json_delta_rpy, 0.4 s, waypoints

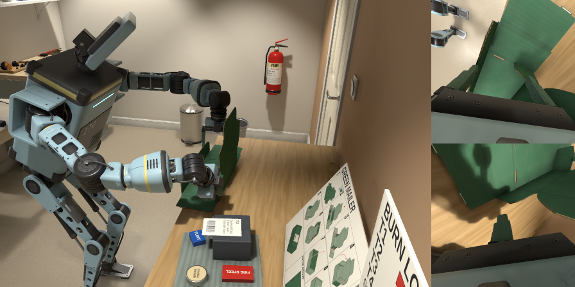R 699 -234 909, 28 57 -77, -1 81 59, 0. L 617 98 919, -4 -10 -99, 99 15 -5, 104. Base. Camera 892 -1217 1605, -19 87 -45, 98 21 0

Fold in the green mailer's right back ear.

{"right": {"position": {"x": 17.6, "y": 2.9, "z": -7.3}, "rotation": {"roll": 2.2, "pitch": 0.4, "yaw": -4.8}}, "left": {"position": {"x": -0.4, "y": 0.0, "z": -12.6}, "rotation": {"roll": 0.1, "pitch": 0.4, "yaw": 0.0}, "grip": 0.93}, "base": {"forward": 0.1, "left": 0.1, "turn_left": 0.0}}
